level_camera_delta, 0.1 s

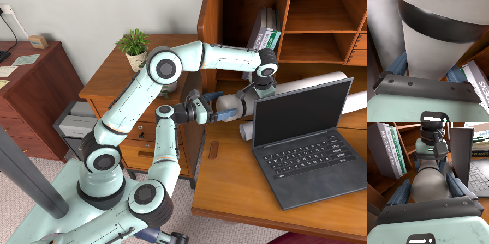R 79 581 619, 93 15 34, 35 1 -94, 90. L 214 632 669, 10 96 28, -31 -23 92, 88. Camera 726, -9 73 68, 99 12 0

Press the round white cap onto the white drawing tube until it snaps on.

R498500499501501499504 L500499500500500501490
